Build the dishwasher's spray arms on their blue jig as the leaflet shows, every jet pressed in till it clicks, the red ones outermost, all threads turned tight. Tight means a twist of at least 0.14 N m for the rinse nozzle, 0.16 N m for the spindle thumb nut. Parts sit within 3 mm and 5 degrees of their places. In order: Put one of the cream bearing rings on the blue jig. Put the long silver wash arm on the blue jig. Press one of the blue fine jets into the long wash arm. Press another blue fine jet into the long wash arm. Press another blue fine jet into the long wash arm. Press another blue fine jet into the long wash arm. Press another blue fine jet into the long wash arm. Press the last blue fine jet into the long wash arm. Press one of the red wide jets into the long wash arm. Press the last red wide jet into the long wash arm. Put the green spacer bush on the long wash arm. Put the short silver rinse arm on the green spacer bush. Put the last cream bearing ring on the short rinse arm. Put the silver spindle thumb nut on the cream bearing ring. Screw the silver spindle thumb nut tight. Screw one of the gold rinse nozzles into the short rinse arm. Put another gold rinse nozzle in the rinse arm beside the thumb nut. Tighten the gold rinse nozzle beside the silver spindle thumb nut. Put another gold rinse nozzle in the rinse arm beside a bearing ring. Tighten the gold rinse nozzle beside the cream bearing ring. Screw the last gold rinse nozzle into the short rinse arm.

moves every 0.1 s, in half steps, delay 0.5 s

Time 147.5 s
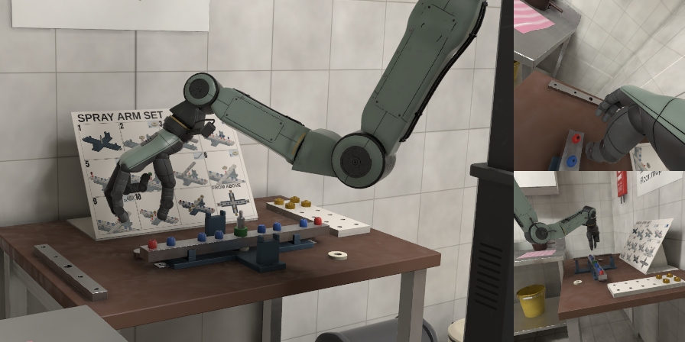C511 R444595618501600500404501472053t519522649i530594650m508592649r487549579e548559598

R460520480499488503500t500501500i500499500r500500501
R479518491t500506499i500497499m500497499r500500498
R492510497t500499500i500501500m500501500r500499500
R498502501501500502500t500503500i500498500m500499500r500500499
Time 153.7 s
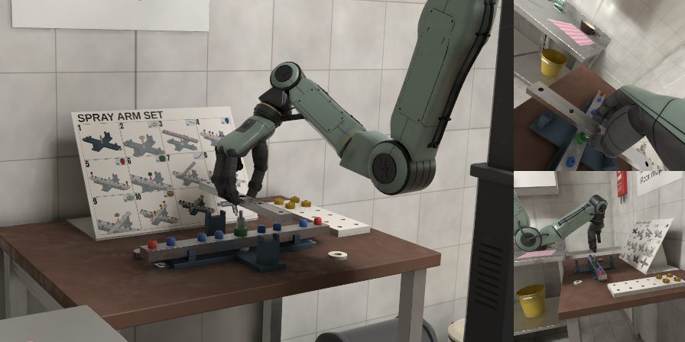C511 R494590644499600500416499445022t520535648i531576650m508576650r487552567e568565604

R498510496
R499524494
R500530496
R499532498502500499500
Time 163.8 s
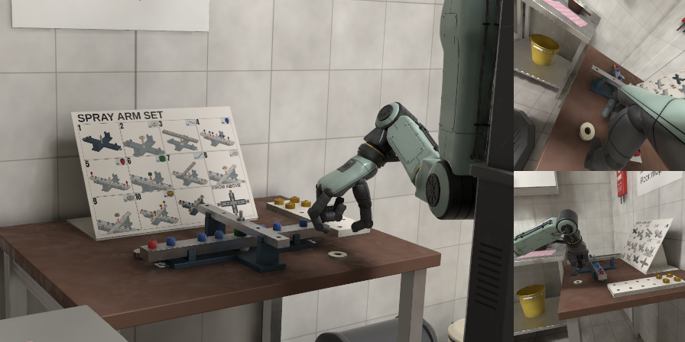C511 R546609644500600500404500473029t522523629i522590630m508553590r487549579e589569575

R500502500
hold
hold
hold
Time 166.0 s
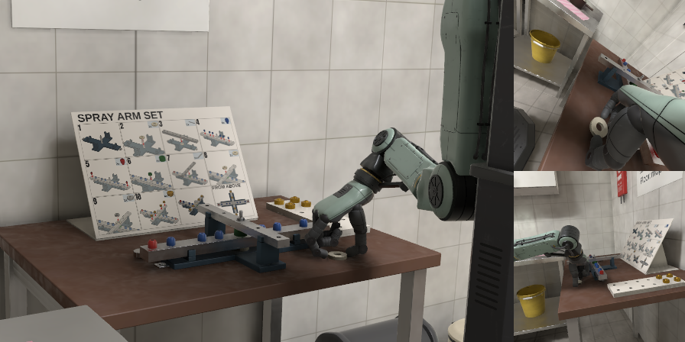C511 R545622643500600500404500473023t522528629i522586630m508553590r487549579e589569573

Rt501506498i501494498
Rt501507498i501493498m500500496r500500497
Rm500500496r500500497
Rm500500496r500500497
Rm500500496r500501497
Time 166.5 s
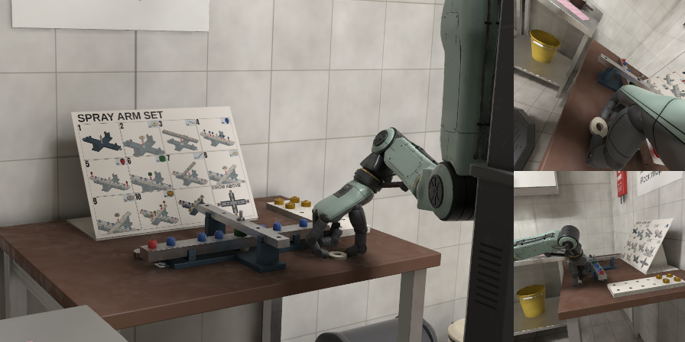C511 R545622643500600500404500473021t522528629i523583630m508553589r487549579e589569573

Rm500500496r500501497
R500496500
R500486500m500500497r500501497
R498474501
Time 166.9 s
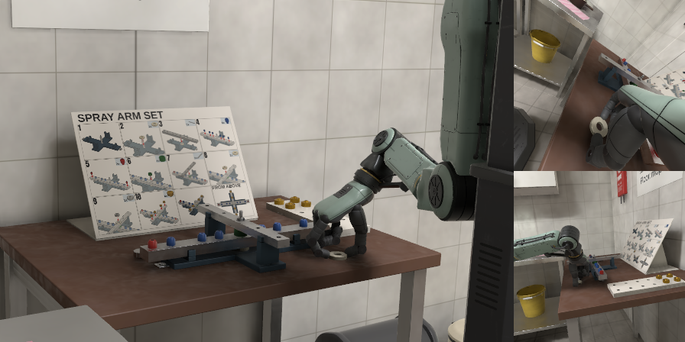C511 R545622643500600500404500473019t523530628i523582629m508552584r487549574e589569573

R496462500t500507498i501493498m500501498r500501498
R475454500500502500500
R442452501
R417452501500504500500
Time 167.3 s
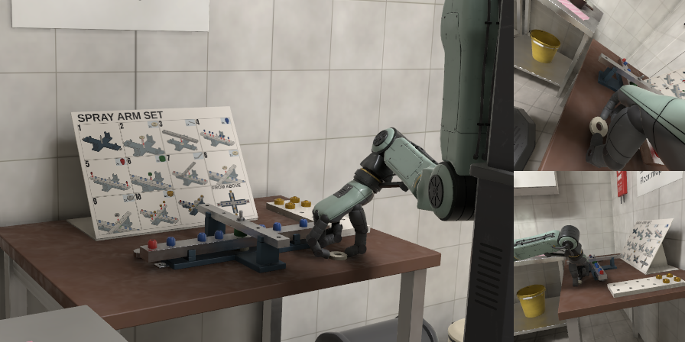C511 R545622643500600500404500473018t523530628i523582630m508552579r487550571e589569573

R406452502
R403452501499504503500
R403452501499506503500
R405452500499506503500
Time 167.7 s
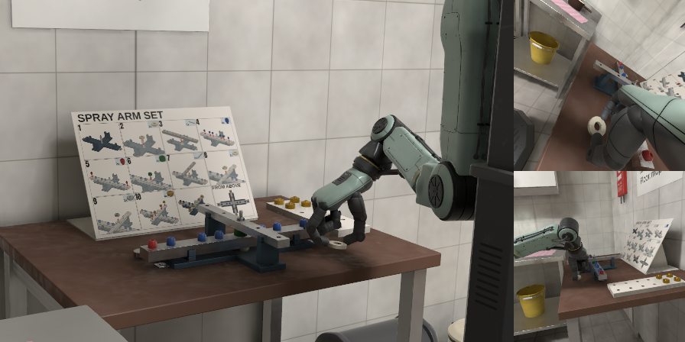C511 R543614643500600500404500473018t523531629i523581630m508553576r487551568e589569574

R405452500499506503500
R406456502
R409464503499504503500
R433486501
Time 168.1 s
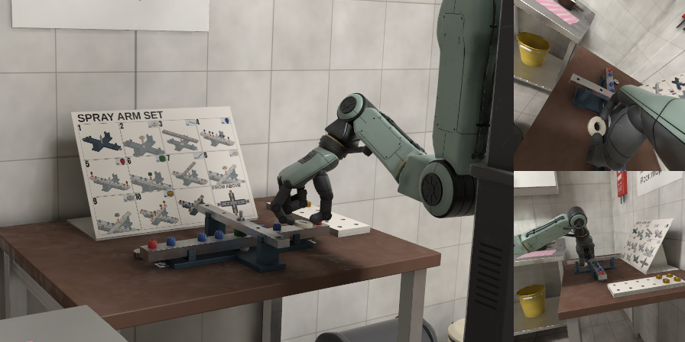C511 R523604644501600500403501476018t523531629i523581630m508553576r487551568e587569581

R469516501
R495528498
R503516501
hold
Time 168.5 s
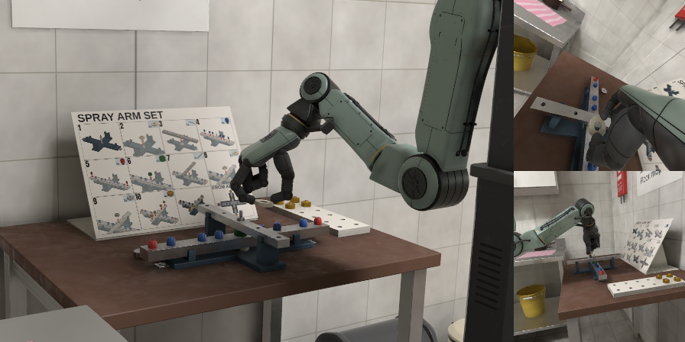C511 R502593644501600500402501480018t523531629i523581630m508553576r487551568e579568592

hold
hold
hold
hold
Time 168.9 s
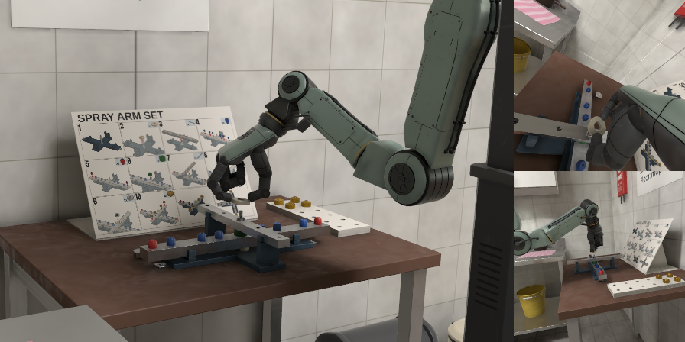C511 R493595644501600500402501481018t523531629i523581630m508553576r487551568e575567595

R501520502500502500500
R501538506
R500540504
R499532503
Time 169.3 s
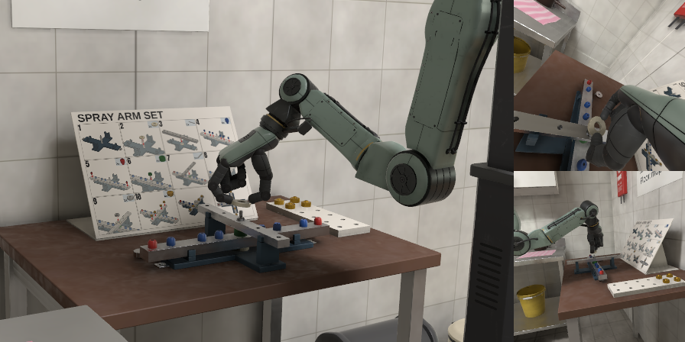C511 R493595644500600500402500481018t523531629i523581630m508553576r487551568e575567594

R500518500
hold
hold
Rt500503499i501496499
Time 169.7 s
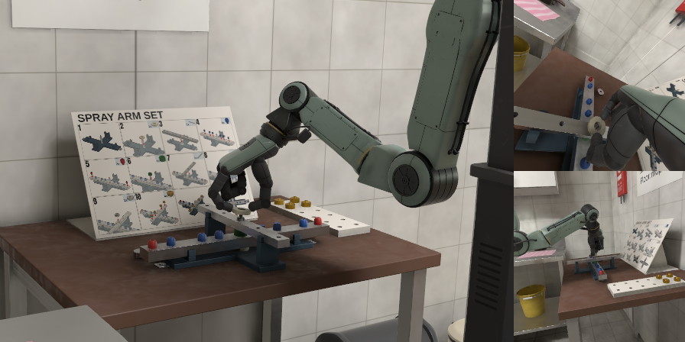C511 R494600645500600500402500482018t523531629i523581630m508553576r487551568e576568594

Rt501500500i500499500
Rt500499500i500501500
hold
Rt500498500i500501500
Rt500498500i500501500
Rt500494501i499505500m500500501r500500501
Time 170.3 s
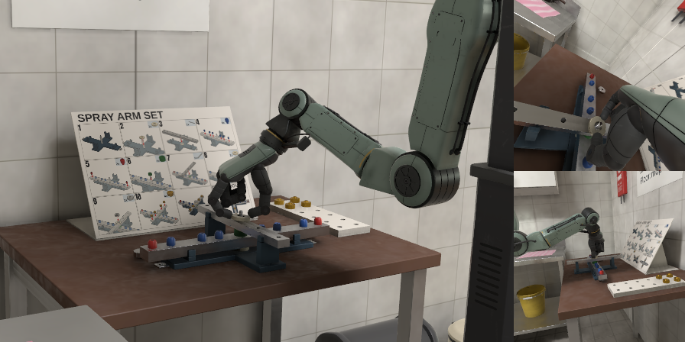C511 R494603645500600500402500482017t523531628i523581630m508553576r487551568e577568593

Rt499493501i499507500m500499506r500498505
Rt499495500i499505500m500498509r500497508
Rm500499509r500498508
Rm500500507r500500506
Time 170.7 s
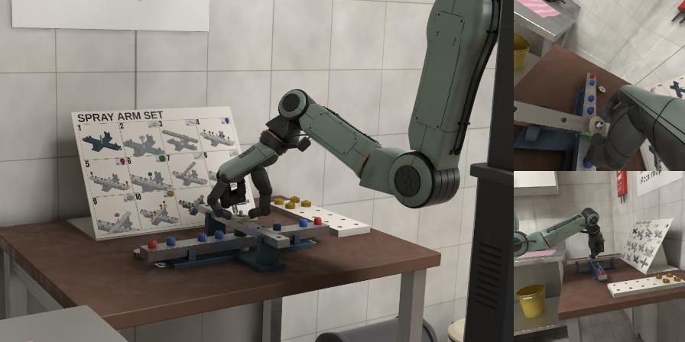C511 R494603645500600500402500482020t523530628i523583630m508553576r487551568e577568593

Rt500501500m500501504
R500488500r500500502
R500468500
R485460488m500500501
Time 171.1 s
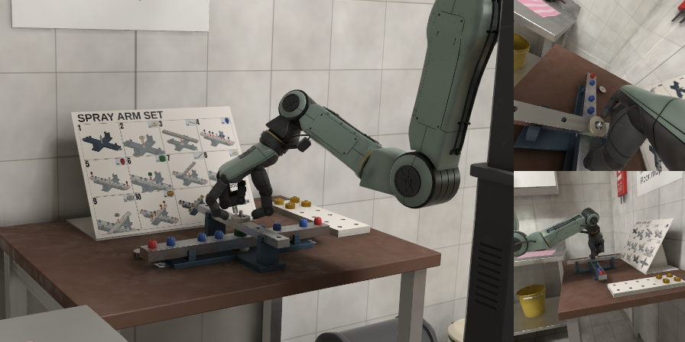C511 R494604645500600500402500482029t522523629i522589630m508552582r487549573e577568593

R456470469
R431488455
R418504448
R410512453
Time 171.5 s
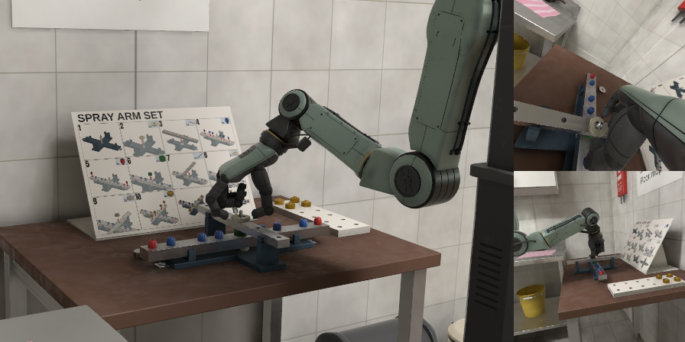C511 R494603645500600500402500482029t522523628i522589630m508552589r487549579e577568593

R403514465501500502500
R399514481
R396514496
R400518507
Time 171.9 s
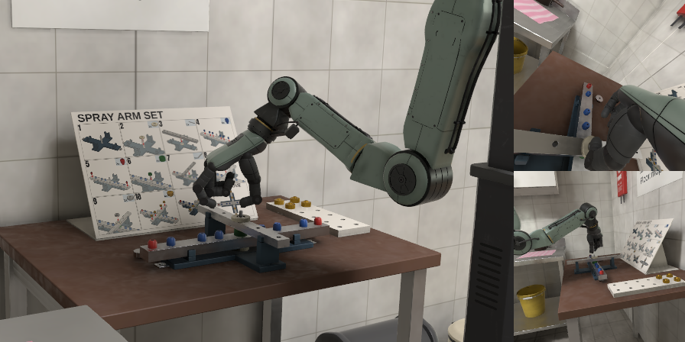C511 R485597639500600500402500482029t522523628i522589630m508552590r487548579e573567594

R407522513
R433528510
R469536505
R495530503
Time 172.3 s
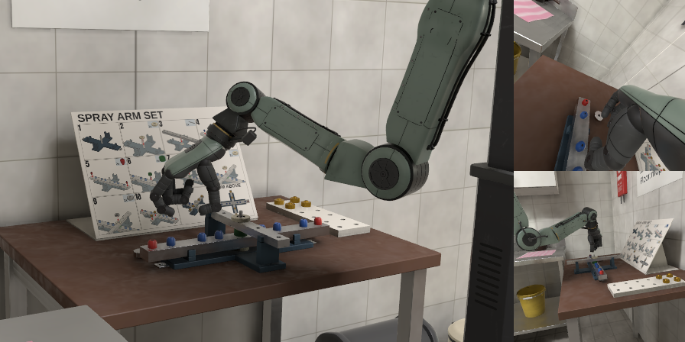C511 R464599631501600500402501481029t522523628i522589630m508552590r487548579e562565597

R503514501
R503504501
hold
hold
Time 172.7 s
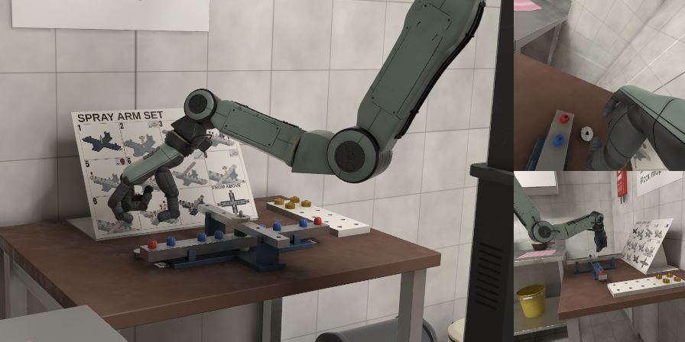C511 R445604633501600500402501481029t522523628i522589630m508552590r487548579e548558602

hold
hold
R500516500t500503500i500497500
R500532500t500502500i500498500m500500499
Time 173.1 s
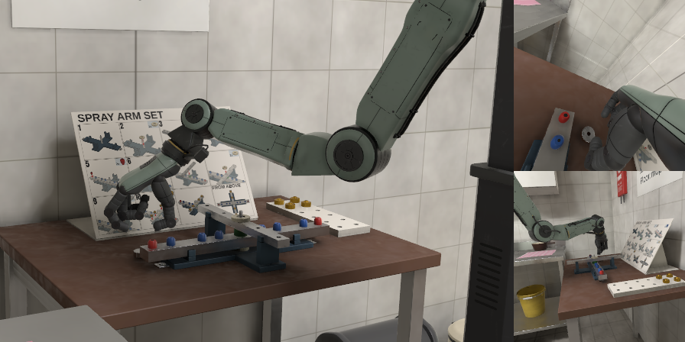C511 R444608633500600500402500482029t522523628i522589630m508552590r487548579e548558602

R500542500t500501500i500499500m500501500
R500546500i500499500m500501500
R501540502t500503499i500496499m500500499r500500499
R501528502t500501500i500499500m500499500r500500501
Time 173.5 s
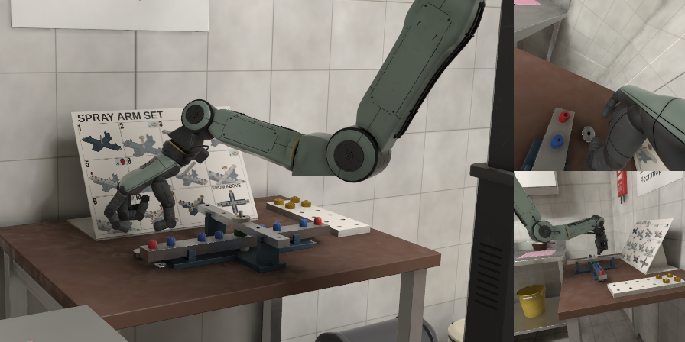C511 R444609633500600500402500482028t522523628i522589630m508552590r487548579e548559602

R500512500
Rt500499501m500500501r500500501
R500500500
hold
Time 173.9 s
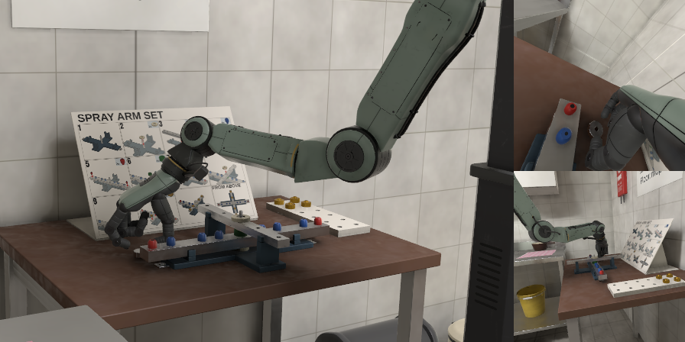C511 R444618633500600500402500482026t522525628i522587630m508553589r487548579e548559602

Rt500502500i500499500
Rt500505500i500495500
hold
Ri500495500
Rt500502500i500495500
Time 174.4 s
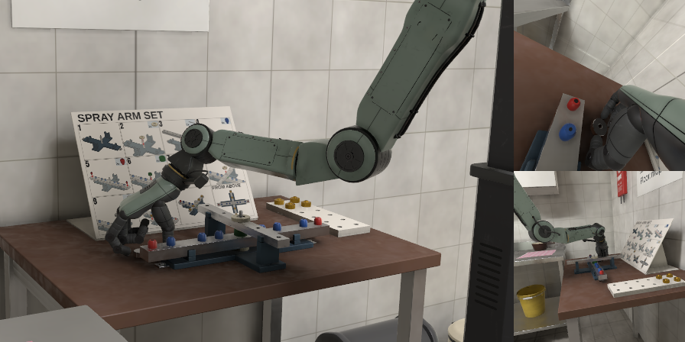C511 R444621633500600500402500482024t522526629i522586630m508552590r487548580e548559602

Rt500497500i500500501
Rt501501499i501497499m500500499r500500499
Rt501506498i501494497m500499496r500500496
Rt501509497i502491496
Rm500500496r500500496
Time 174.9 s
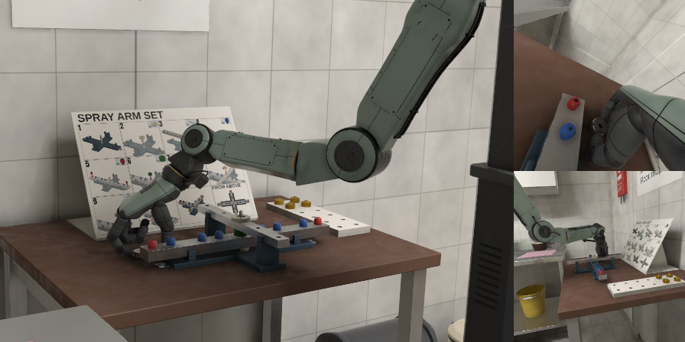C511 R444621633500600500402500482018t522530629i523582630m508552590r487548580e548559602

Rt500510497i501490497m500500496r500500497
Ri501490497m500500496r500500497
Rt501509497m500500496r500500497
R500496500m500500496r500501497
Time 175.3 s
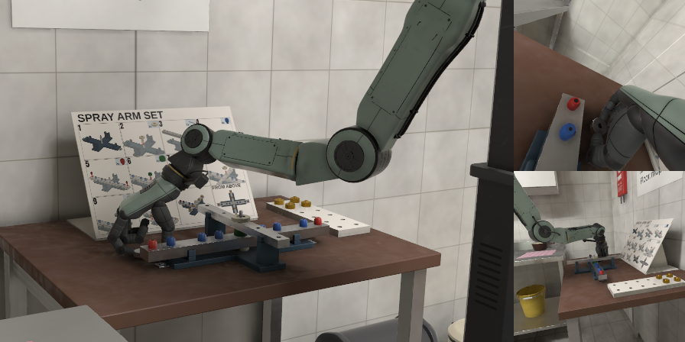C511 R444621633500600500402500482016t523531628i523579630m508552588r487548578e548559602

R504482500
R513466502500504500500m500500497r500501497
R541458510500514500500
R569454516500522500500m500501498r500501498
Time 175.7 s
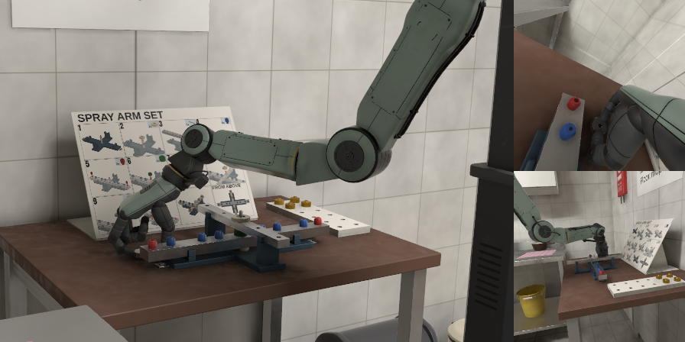C511 R444621633500600500402500482014t522532628i523579630m508552583r487548574e548559602

R584452517499524498500
R589452519499522498500m500502498r500502499
R589454519499514498500
R587454520499504498500
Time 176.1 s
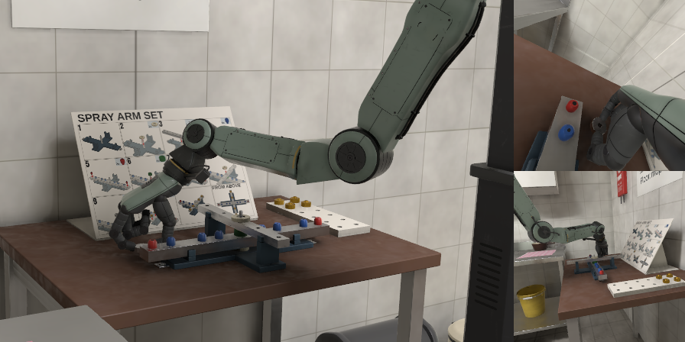C511 R445617633500600500401500483014t523533628i523579631m508552579r487550570e550559601

R588452521499490498500
R588452521499482498500
R584454519499476498500
R577460518500476496500
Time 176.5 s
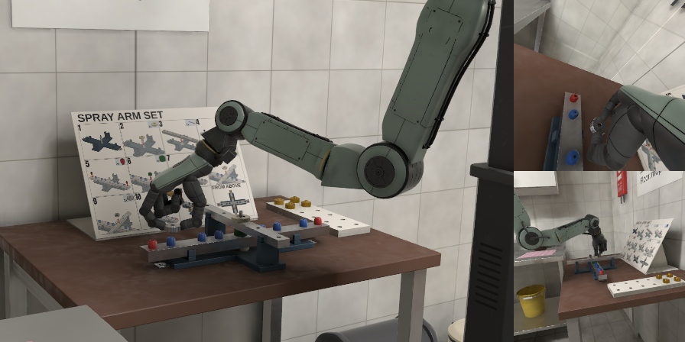C511 R462607637499600500400499500014t523533628i523579631m508553576r487551568e564565596

R554482512500482496500
R528502506498490496500
R510508502
R503502501499498498500
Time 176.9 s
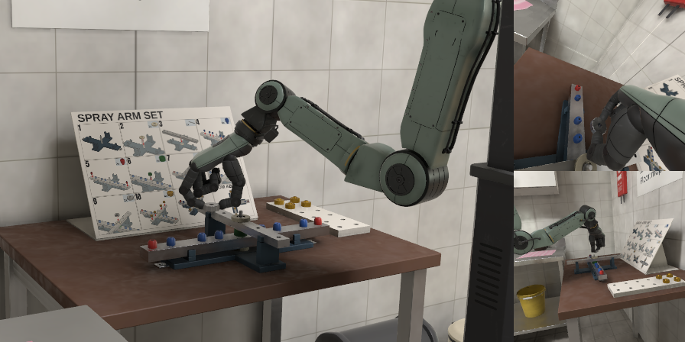C511 R481596641498600500400498495015t523533628i523579631m508554575r487552568e573567593

hold
hold
hold
R501512502
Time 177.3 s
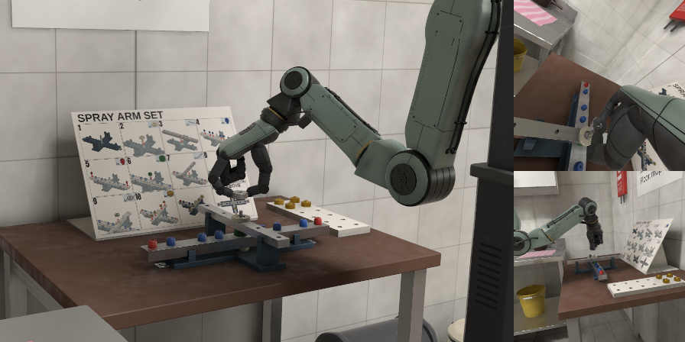C511 R493591644499600500402499482015t523533628i523579631m508554575r487552568e575567595

R502524504
R502528504
R501526502
R501522502
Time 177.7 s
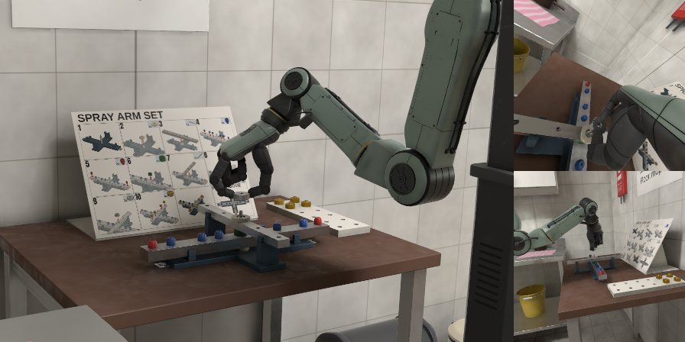C511 R494592644500600500402500481015t523533628i523579631m508554575r487552568e575567595

R500516500
R500508500
hold
hold
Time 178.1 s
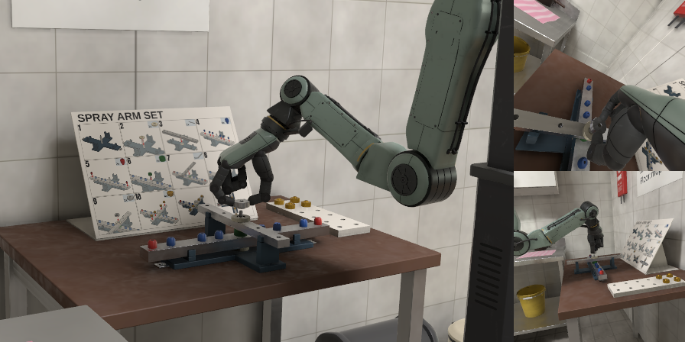C511 R494597645500600500402500481015t523533628i523579631m508554575r487552568e576568594

R503504501499506498500t500513495i503484493m500500501
R503504501499512498500t501516494i504481491
R503504501502524499500t501518493i504480490
R504504500502538499500
R504504500500552500500
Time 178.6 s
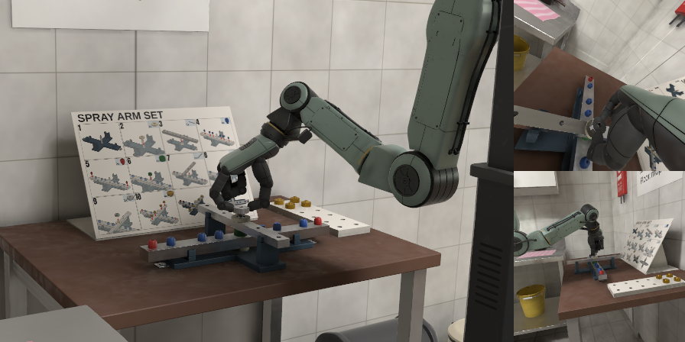C511 R494599645500600500402500481015t523533628i523579631m508554575r487552568e576568593

R504504500500560500500
R504504500500564500500
R504504500502562499500
R504504500502548499500
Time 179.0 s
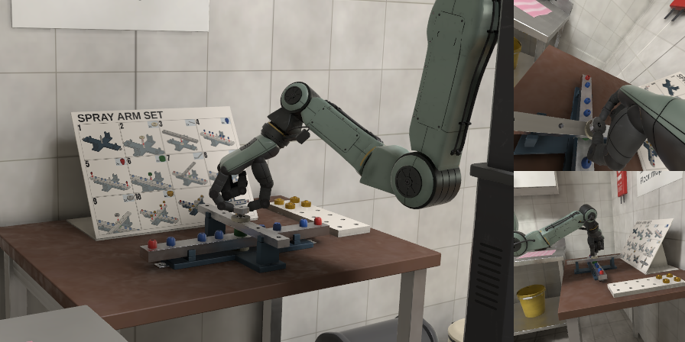C511 R494599645500600500400500491015t522533628i524579631m508554576r487552568e578568591

R503504501500530500500
R503504501500514500500
hold
hold
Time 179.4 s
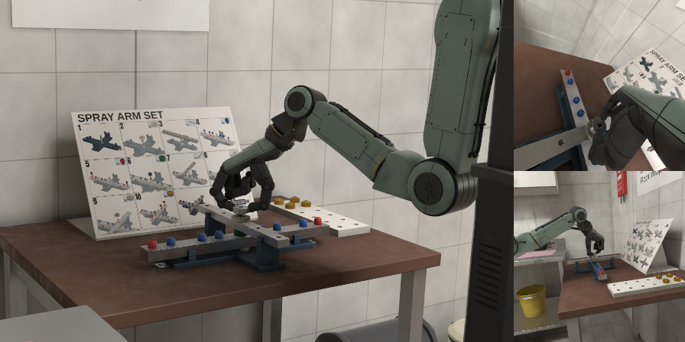C511 R495599644500600499406500534014t521533628i524579631m508554576r487552568e584569584

Rt503514495i502485493
Rt501505498i501494498
Rt500499500i501500500
R501504502i500501500
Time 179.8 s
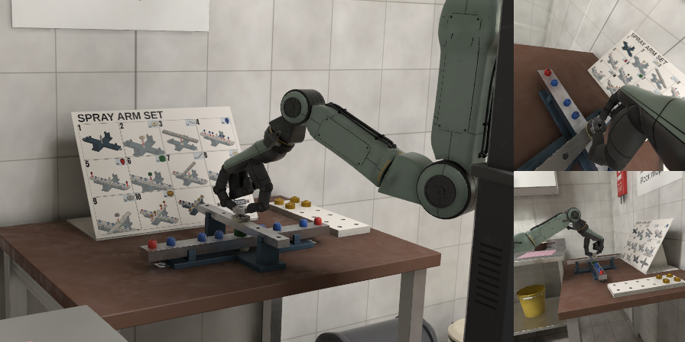C511 R495599644500600500417500556014t521533628i524579631m508554576r487552568e587569581

Rt500499500
Rt500499500i500501500
Rt500496501i500503500
Rt500493502i499506500m500499504r500499503
